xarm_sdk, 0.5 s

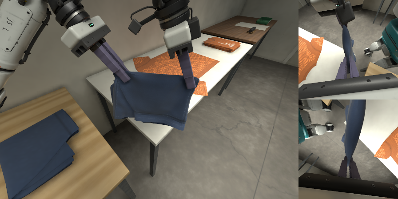R 446 -87 1105, -3 -41 -91, 100 -6 0, 9. L 460 113 1107, -3 -57 -82, -100 6 0, 10. Base. Head 6 45. Camera 152 8 1316, 71 7 -70, 10 -100 0
right.set_servo_cartesian([446.2, -87.1, 1105.1, -179.8, 24.4, 86.5])
right.set_gripper_position(57)
left.set_servo_cartesian([459.5, 112.7, 1106.7, -179.9, -34.8, -93.3])
left.set_gripper_position(67)
base.move(0.0, 0.0, 0.0)
head.move(5.6, 44.8)

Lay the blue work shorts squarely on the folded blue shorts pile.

right.set_servo_cartesian([446.5, -86.8, 1105.6, -179.8, 24.4, 86.7])
right.set_gripper_position(30)
left.set_servo_cartesian([459.3, 113.1, 1107.2, -179.9, -34.8, -93.2])
left.set_gripper_position(44)
base.move(0.0, 0.0, 18.4)
